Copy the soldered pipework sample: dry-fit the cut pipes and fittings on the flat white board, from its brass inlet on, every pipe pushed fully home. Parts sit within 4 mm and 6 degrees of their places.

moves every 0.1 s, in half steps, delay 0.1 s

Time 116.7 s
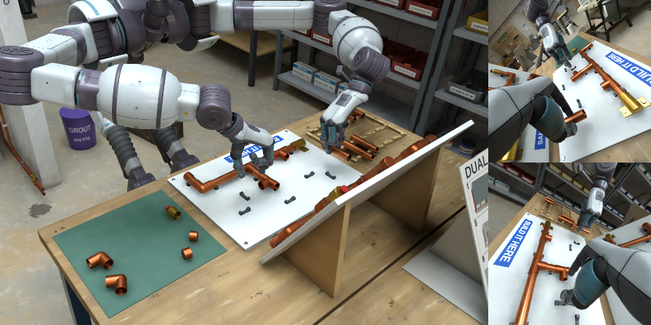C535 R512679499501600501595499531021t521529653i522587655m509554592e378610487 L570678528507599493573500568006t521461653i524425655m509444578e583622662

R462496449500536500500m500501501 L421500417494500498500e487492429
R463498448499538502500 L421500417494500498500e483486428
R462500446499538502500 L423504418495498496500e480488425
R463498448498538499500 L423506418494498495500e478494424
R462502449500538500500e456512505 L424520422e477502425
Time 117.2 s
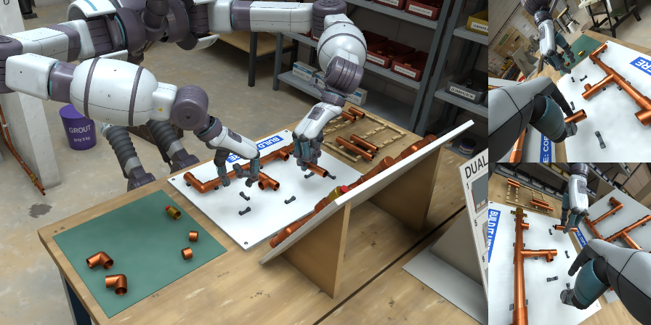C535 R502678485500600501600500497021t521529653i522587655m509554593e366604489 L549679506511599489572500569006t521461653i524425655m509444578e579619642

R465498446500536500500e461520503 L436532433494500498500e478506434
R464498446497536500500 L455540448494500498500
R462502449497538500500 L478546476
R463500450499538502500 L495540496
R465500449499538502500 L503522503
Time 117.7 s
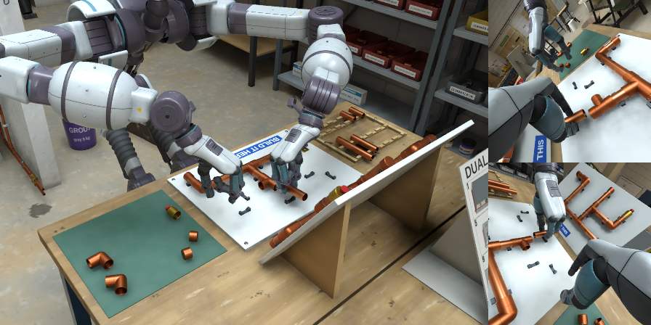C535 R492679471501600501593499463021t521529653i522587655m509554593e356607491 L537688493513598486572500569006t521461653i524425655m509444578e573622627

R463500448499536502500e477522502
R463500448499536502500e477522502
R462502446500538500500e482512503
R465502449497538500500e486500504 L500500500
R465502449499538502500e489496504 Lt504483495
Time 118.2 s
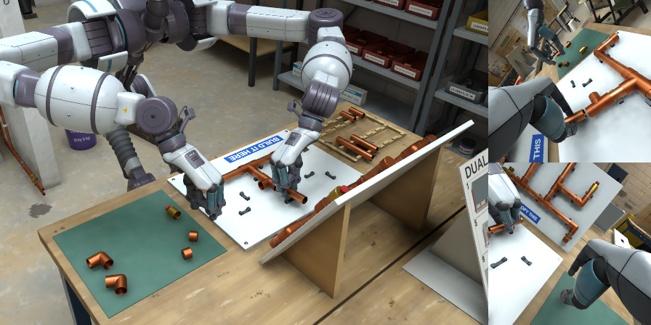C535 R483679457501600501575500434021t521529653i522587655m509554593e349610492 L537690493513598486572500569006t521461653i524425655m509444578e574624627

R463506448499538502500
R463506448499536502500
R466510450499534502500
R471512457499530502500
R478518468499524502500e507500498
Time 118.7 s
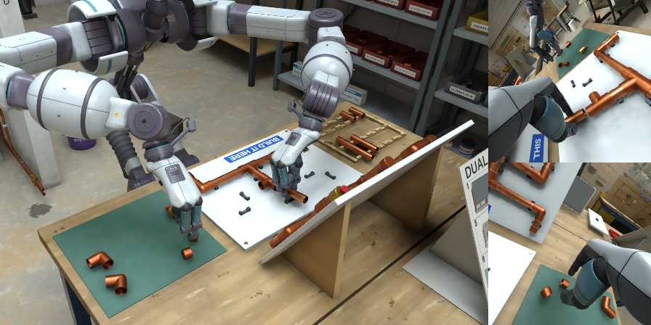C535 R473680444501600501549500413021t521529653i522587655m509554593e347611492 L537690493513598486572500569006t523461653i524425655m509444578e574624627

R484520479499516502500
R493514489499508502500
hold
R500500500
hold
R503500500 L500502500
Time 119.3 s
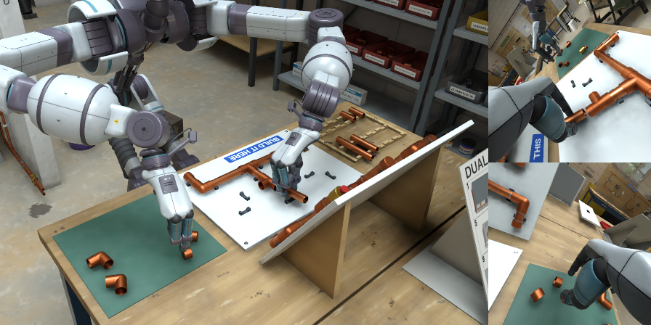C535 R470684439500600500540500408021t521529653i522587655m509554593e348612492 L537690493513598486572501569006t523461653i524425655m509444578e574624627

R515502497500498500500 L497508503497500497500
R524508497 L496514505495498496500
R521518497500498500500 L496512507495498496500e503494508
R513528498 L495508506e502492507
R504536498 L496502505
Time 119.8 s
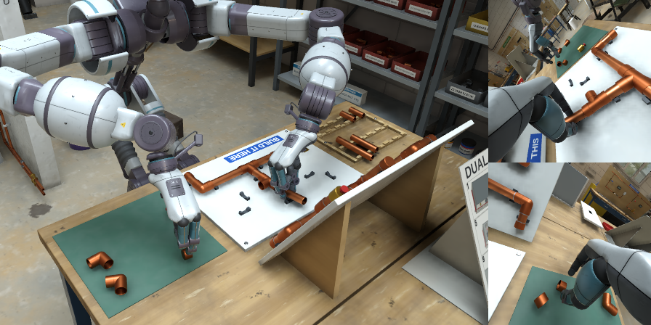C535 R475686439500600500541500409021t521529653i522587655m509554593e352612491 L537692494515597483572501570006t523461653i524425655m509444578e574623629

R500536500 L496500505
R500532500 L497498503
R500526500 L499496502
R500516500 L499496502
L497496503502500501500
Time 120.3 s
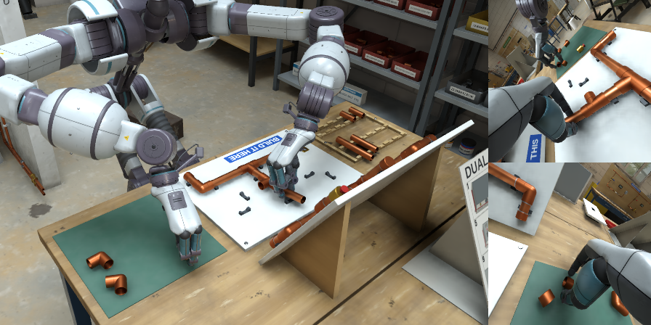C535 R475694439500600500541500409021t521529653i522587655m509554593e353615490 L536692495515597483572501570006t523461653i524425655m509444578e575623629

L496500505505500504500
L497502503506500505500
L499502502505502504500
hold
hold
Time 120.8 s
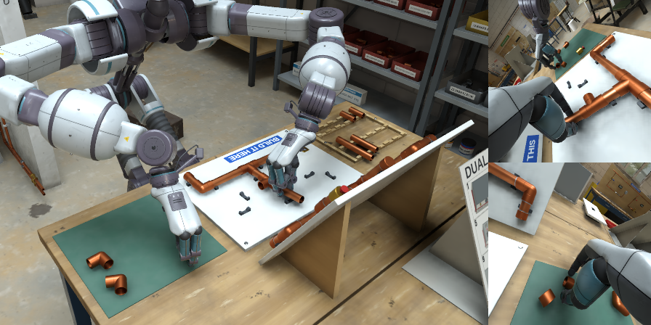C535 R475695439501600500541500409021t521529653i522587655m509554593e353616490 L535692496512598486572500569006t523461653i524425655m509444578e574623629

Ri500499500 L500500500502500501500
Rt500504500i501495500 L497502500508502506500
Rt500505500i501494500 L496502499512504510500
Ri501494500 L494504500514504512500
Rt500504500i500494500 L496504502514502512500
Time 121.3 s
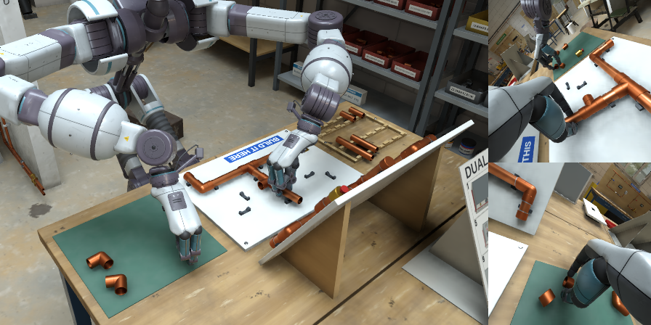C535 R475695439500600500541500409015t522533653i523582655m509554593e353616490 L534692496507599492574500568006t523461653i524425655m509444578e574625627

Rt500503500i500495500 L496502505512500510500t501483495
Rt500504500i501494500 L496500505509500508500e495498488
Rt500503499i501496499m500500499e502490501 L497500503
Rt501509498i502490497m500500496
Rt501516495i502484494 L499500502
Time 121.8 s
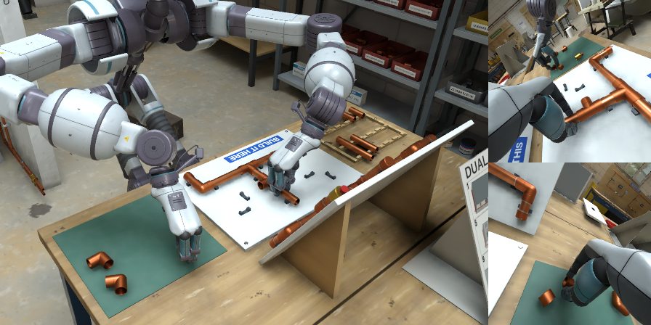C535 R475694439501600500541500409011t522535653i524577655m509555593e353615490 L533693497500600500574500567006t522461653i524425655m509444578e572627623

Rt501517495i502484494m500500496
Rt501518495i502483495m500500496
Rm500500496
R500496500i503483495m500500496 Lt502487497i502513496
R500476500t503517495m500500496 Lt501496499i501504499
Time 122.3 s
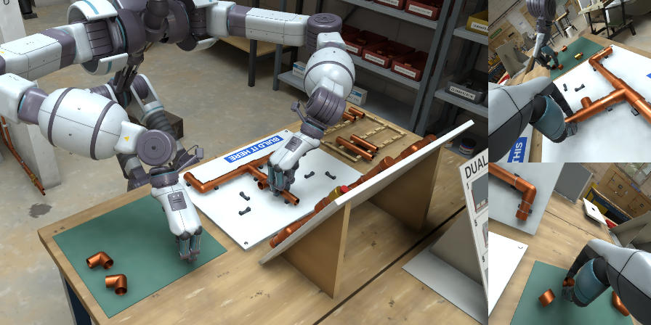C535 R475695439501600500541500409009t521536653i524576655m509555586e353614490 L533693498500600500574500567006t522461653i524425655m509444578e572627623

R503454503500498500500 Lt500501500i500499500
R517440511498486499500m500500496
R534438521498474499500 Lt500501500
R549454529498468499500e513478500 Li500499500
R554474533498464499500m500501498 L500496500t500503500i499497500
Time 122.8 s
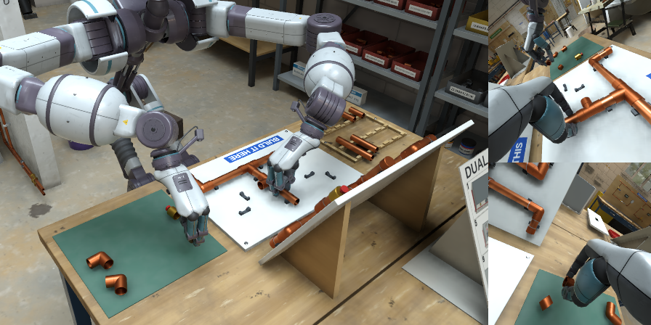C535 R480682442501600499552499415009t522536653i524577655m509555580e353612490 L533693498500600500574500567010t522463653i524423655m509444578e572627623

R555484534497462497500 L500478500t500505500i499494500m500501504
R554490533497462497500 L503458503i499495499m500502509
R554492533497460497500 L521442518t500501500i499498499m500502509
R554496535497460497500e528498495 L544442538m500501509e516474543
R557498535497462497500e531496495 L568454553e522480558
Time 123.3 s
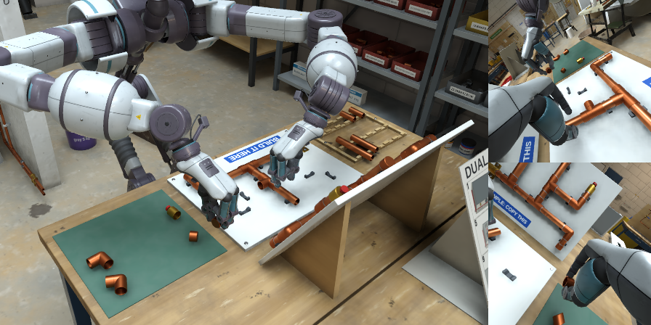C535 R494679450503600497578496438009t522536653i524577655m509556579e359610489 L536684500501600500574500567015t522467653i523417654m509446587e573624625

R555498534496462499500e535502493 L580474563e524494565
R555502534496462499500e534506494 L585488567m499499502e523500569
R554502533496462499500e538506493 L586496568e521504568
R554500533497462500500e541508493 L585498567e518508565
R554500533497462500500e543512492 L583500569e515508563
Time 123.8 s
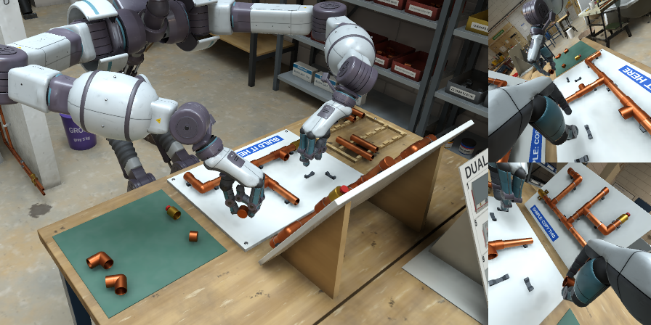C535 R509679459504600494595494469009t522536653i524577655m509556579e368610488 L557678517501600499574500567015t522467653i523418654m508446592e579622643

R555500534496462499500e545514494 L585502567e512506560
R555500534496462499500e548518493 L586502568e510504556
R554500535497462500500e551520496 L586502568503498500500e509508555
R554502535497462500500e554520496 L586500568e506506555
R554502533494462500500e557522498 L585500567e504506551
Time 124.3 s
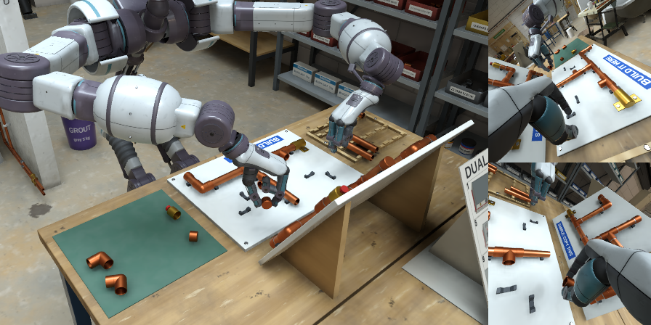C535 R523678468506599492600494504009t522536653i524577655m509556579e381614486 L580678535500600500573500568015t522467653i523418654m508445592e582624659

R555502534494462500500e561524499 L585500567e503506542
R555506534496462502500e565524500 L585504567e500506540
R555508534496462502500e567524505 L585504567e501502535
R555512534494462500500e570524507 L579506562e501504530
R551518533493462502500 L571512558e500510524
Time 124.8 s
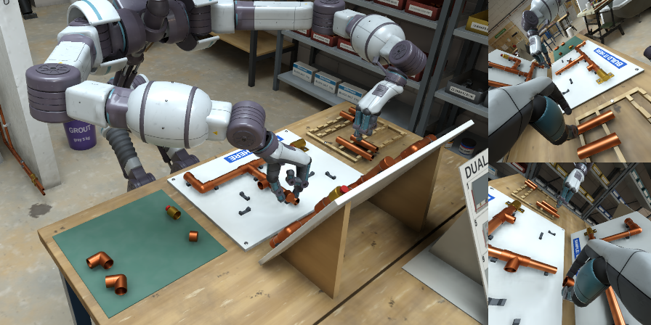C535 R538680477509599489592496539009t522536653i524577655m509556579e398620486 L602679553500600500573500568015t522467653i523418654m508445592e583625671

R545530528495468503500 L553518543e500508516
R537540521496476502500 L536520528
R521544513497486500500 L518514513
R505540504 L505506504
R498522499t503517496
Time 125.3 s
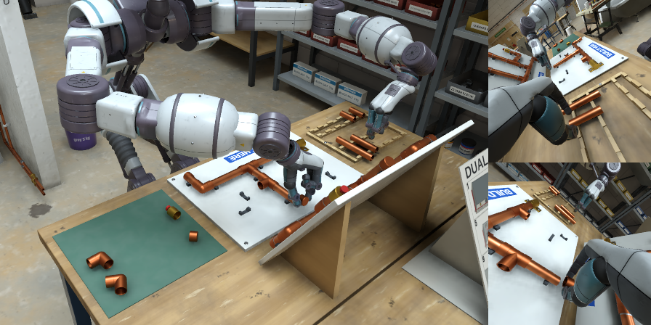C535 R547689483510599487581499559009t522536653i524577655m509556579e412627488 L613683561500600500573500568015t522467653i523418654m508445592e583628674

hold
hold
hold
R499504504503500503500 L487502502498500499500
R496506507505500504500 L475506505
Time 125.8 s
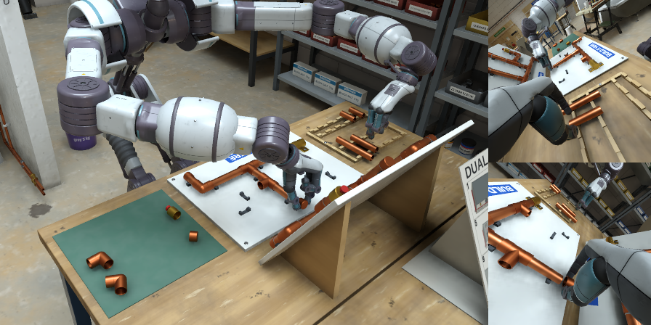C535 R547690483510599487581499558009t522536653i524576655m509556579e412629488 L613683561500600500573500568015t522467653i523418654m508445592e583628674

R496506507 L476518506
R496504505 L486528504
R496504505 L496536502
R496502505 L500536500e500508500
L500534500
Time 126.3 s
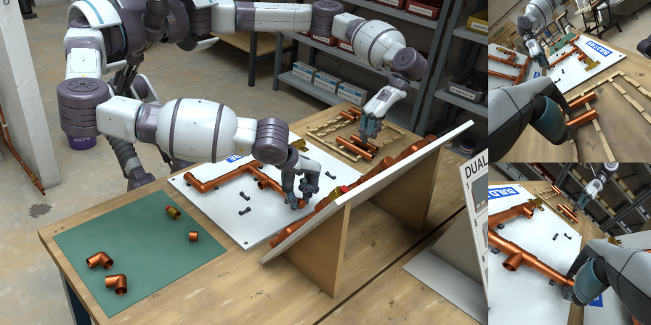C535 R546692485508599489581499558009t522536653i524576655m509556579e412629488 L608689562501600500573500568015t522467653i523418654m508445592e583630678

R499502502 L498526499
R499504502 L499518502
R497502503503498500500
R496500505506498502500
R496502505508500506500
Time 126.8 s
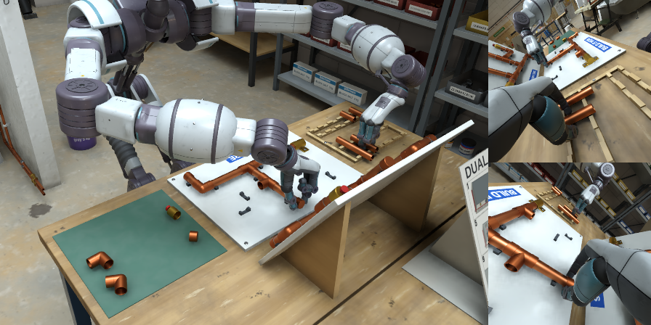C535 R545692485509599491581499559009t522536653i524576655m509556579e412630488 L608694562501600500573500568015t522467653i523418654m508445592e583632678

hold
hold
R500498500503498503500 Lt500498500
R499498502506496505500 Lt500495500i501504500
R497500503508498506500e513496503
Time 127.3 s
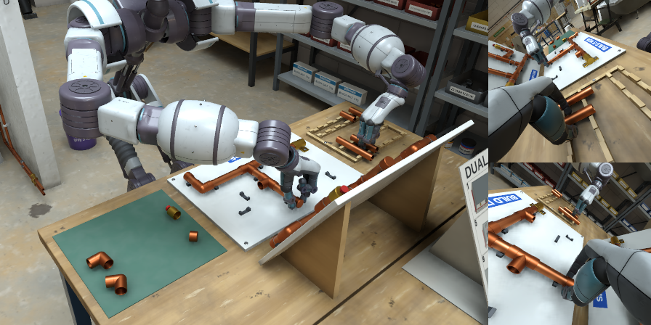C535 R545692486505600495580499560009t522536653i524576655m509556579e413630489 L608694562501600500573500568014t522466653i523418654m508445592e583632678

R496500505508500506500 Lt499496500
R495498506506500505500 Lt500496500i500503500
R496500505505500504500 Lt500496500i500503500
R496500502 Lt500500499i499500500
Lt500494498i500506498m500500499
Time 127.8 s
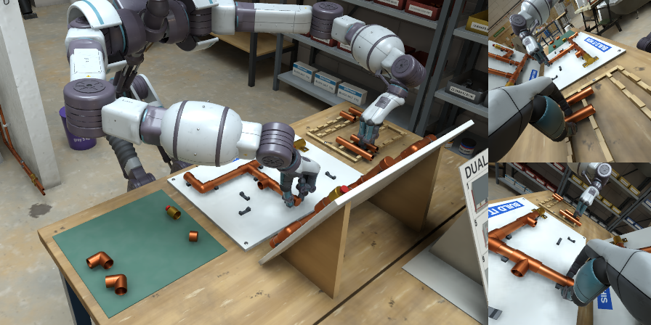C535 R544692487500600500580500560009t522536653i524576655m509556579e416630489 L608694562501600500573500568007t522461654i524421655m508445593e583632678

R499500502 Lt501488496i502512496m501501496
Lt502483495i503516495
Lm500500496
Lm500500496
Rt502513497i501487496 L500496500m500500496
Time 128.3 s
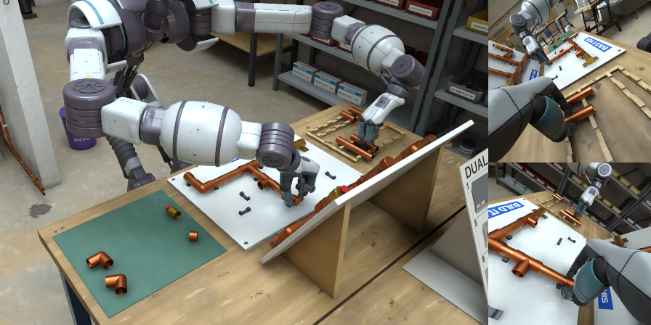C535 R543692488500600500580500560009t522536653i524576655m509556579e415630489 L608694562501600500573500568005t522459652i524423654m509446588e583632678

Rt501504499i501496499 L500476500m500500496
Rt500499500i500501500 L497454497500498500500m500500496
L477438483499490502500e499472507
L452436467497478503500m500500496e498466514
Rt500499500i500501500 L433452456497470503500
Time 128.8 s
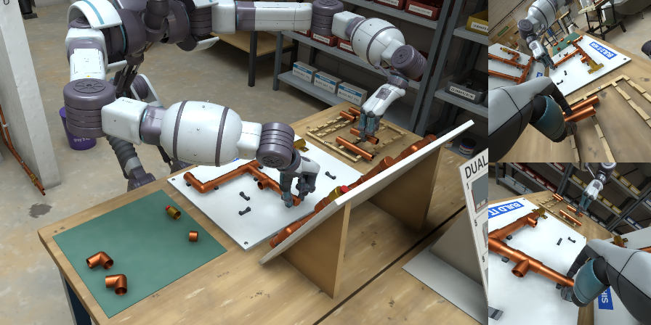C535 R543692488500600500580500560012t522534653i524578655m509556579e415630489 L605684560500600499570501572004t521459652i524423654m509446582e583629679

R500496500t500497500i500503500 L422472449497464503500
R500478500t500493500i499508500m500499504 L420488445498462506500t502485496m500498499
R497456497500502500500i499508500m500500507 L419492444495462506500e499482504
R472442487500510500500t499497500m500500507 L418496446495462506500
R441444473500518500500t499501500i499501500m500500508 L416496447496462505500
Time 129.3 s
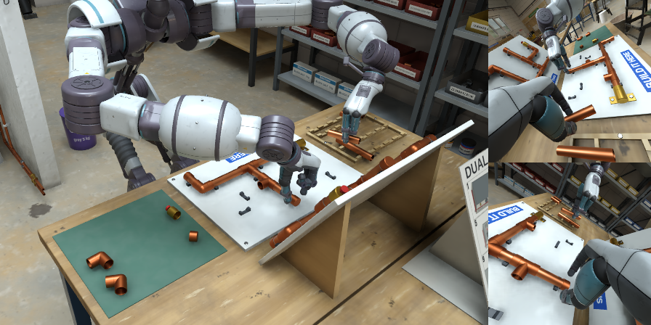C535 R543686487500600500581500559022t522528653i523586655m509555584e415628489 L585678546497600497543504590005t522459653i524423654m509444579e583624681

R417458461500526500500m500499506e399464482 L415500446498462506500e497476482
R406478456500532500500m500499505e388468486 L416498441498462506500e501468472
R400490454500534500500e383480489 L417500443498462506500e496468462
R400496454500532500500m500500502e385486496 L417500443498462506500e492464457
R400502454502532501500e392490500 L416502444498462506500e496464446
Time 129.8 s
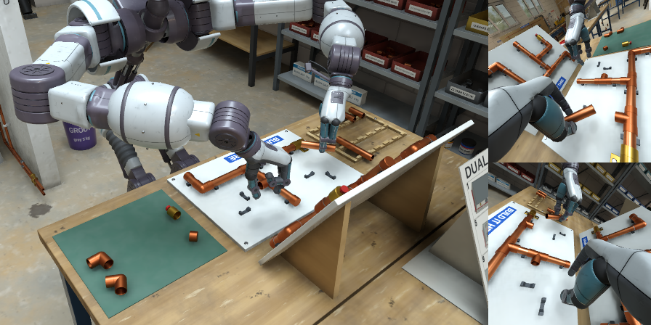C535 R520679477500600500593500536021t521529653i522587655m509554592e390620486 L563678531494600495509506599005t521459653i524423654m509444579e583616675

R401496453500534500500e391490507 L416500444498462506500e491464437
R398502453500534500500e393494511 L418502446499462507500e490472431
R398498453500532500500e398494515 L419498444500462506500e488480422
R400500454502532501500e402498519 L418502446500462506500e483482412
R401500453500534500500e407500523 L416502444500462506500e480484409
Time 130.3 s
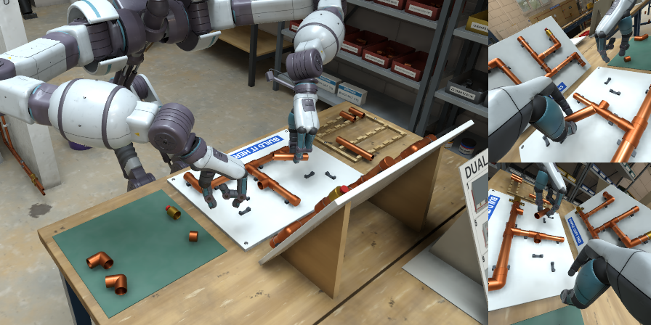C535 R493678464500600500600500506021t521529653i522587655m509554593e361618488 L541678517490599492474505596005t521459653i524423654m509444579e580608657

R401500453500534500500e410500528 L417500443500464506500e474486401
R400500454500532500500e413506528 L418506446500464506500e468492396
R400500454500532500500e416510531 L419510444502462507500e463494395
R400500454499534502500e422510533 L420516445502462507500e457498393
R400500454500534503500e426510534 L432530453503468505500e460508405
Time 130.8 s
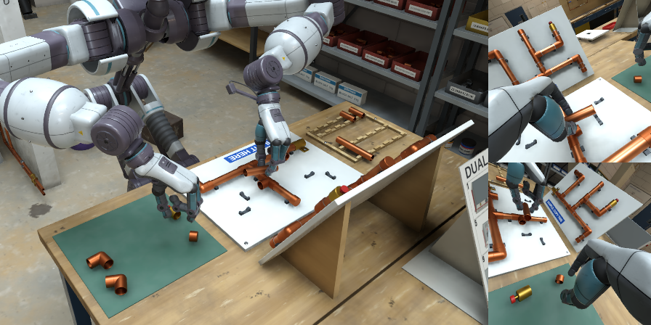C535 R467678452501600500597499475021t521529653i522587655m509554593e337619495 L519680502486598489443501582005t521459653i524423654m509444579e573605632

R400500454502534501500e430514535 L449544464502476504500e468518423
R403498454500534500500e432516537 L472546481
R403500454499532502500e438518536 L491538495500496500500
R401502455499532502500e443518536 L502522501
R401504455499532502500e446518535
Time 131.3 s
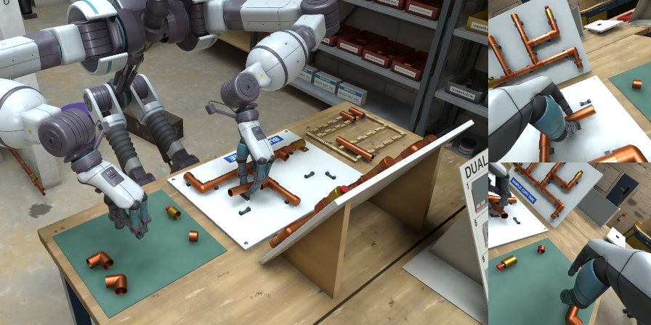C535 R440679440501600500585500447021t521529653i522587655m509554593e318623504 L510689496486598488431499573005t521459653i524423654m509444579e566609615

R407508458500532500500
R417514461500528500500
R438520471499520502500
R460524482499514502500
R481518492
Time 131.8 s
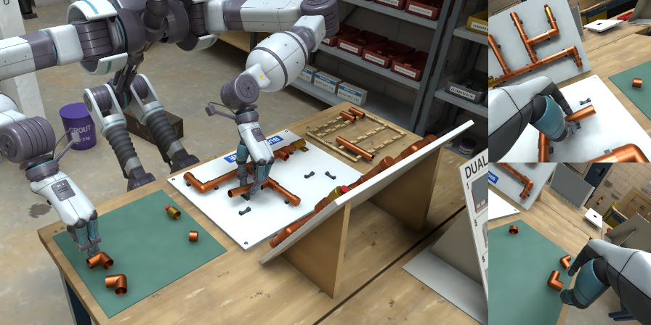C535 R419682430501600500569499428021t521529653i522587655m509554593e306628513 L510690496486598488431499573005t521459653i524423654m509444579e566610615

L500500500
hold
hold
R514500502 L503506503500496500500
R526504504502502501500 L505512507501494498500
R525516505 L508514506
